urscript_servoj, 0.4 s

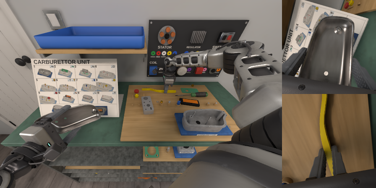R joints 98 62 -121 69 -77 69 -50, 476 -480 26, 0 0 -100, 81 -59 0, 13. L joints 94 48 -129 129 -37 -43 -141, 446 45 136, 71 -68 -20, -25 3 -97, 89. Torso joints 408. Base. Head -33 40. Camera 111 -46 451, 64 -42 -64, -54 -84 0
servoj([1.7096, 1.0823, -2.1116, 1.2028, -1.3481, 1.2076, -0.8763]) # right
rq_move(225) # right
servoj([1.6419, 0.8347, -2.2454, 2.2485, -0.6419, -0.7449, -2.4595]) # left
rq_move(49) # left
set_torso([0.408])
set_base([0.000, 0.000, 0.0000])
set_head([-0.5751, 0.6979])

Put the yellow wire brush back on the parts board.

servoj([1.7211, 1.0868, -2.1093, 1.2084, -1.3513, 1.2199, -0.8745]) # right
rq_move(176) # right
servoj([1.6413, 0.8355, -2.2451, 2.2495, -0.6442, -0.7462, -2.4594]) # left
rq_move(72) # left
